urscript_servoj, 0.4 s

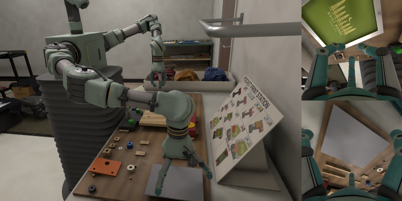R joints 82 48 -94 53 -117 94 -23, 584 -474 64, 0 0 -100, -100 0 0, 142, tips 0 -97 137, 84 48 137, -84 48 138. L joints 114 36 -126 122 -104 73 -13, 416 177 141, 0 0 -100, 34 -94 0, 39, tips 0 27 147, 24 -14 146, -24 -14 146. Torso joints 330. Base. Camera 623 -947 521, -21 90 -39, 98 21 -6
servoj([1.4357, 0.8321, -1.6446, 0.9202, -2.0373, 1.6464, -0.4082]) # right
rq_move(0) # right
set_thumb([0.000, -0.097, 0.137]) # right
set_index([0.084, 0.048, 0.137]) # right
set_middle([-0.084, 0.048, 0.138]) # right
servoj([1.9940, 0.6359, -2.2009, 2.1277, -1.8185, 1.2807, -0.2204]) # left
rq_move(186) # left
set_thumb([0.000, 0.027, 0.147]) # left
set_index([0.024, -0.014, 0.146]) # left
set_middle([-0.024, -0.014, 0.146]) # left
set_torso([0.330])
set_base([0.000, 0.000, 0.0000])

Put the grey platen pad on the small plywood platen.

servoj([1.3789, 0.8075, -1.6289, 0.8749, -2.0227, 1.5903, -0.4053]) # right
set_thumb([0.000, -0.091, 0.141]) # right
set_index([0.081, 0.047, 0.140]) # right
set_middle([-0.079, 0.045, 0.142]) # right
set_base([0.000, 0.000, -0.0003])
